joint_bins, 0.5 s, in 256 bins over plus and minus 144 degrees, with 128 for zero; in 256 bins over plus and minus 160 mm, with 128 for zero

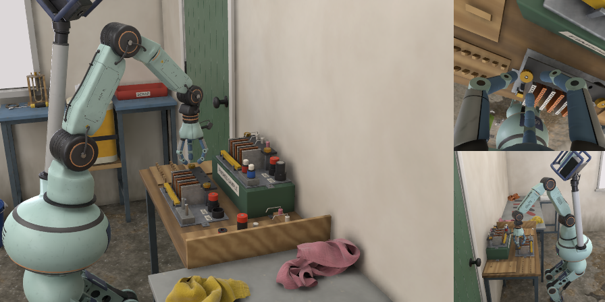R joints -21 14 112 -4 45 122, 389 157 107, 0 1 -100, -14 -99 -1, 44, tips 0 -31 147, 26 14 147, -25 15 146. Torso joints 214. Base. Camera -87 -1645 782, 31 89 -33, 94 -33 -1

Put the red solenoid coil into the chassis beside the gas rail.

141 123 133 131 127 85 92 128 128 128 128 128 128 129 128 128 128 128 128 128
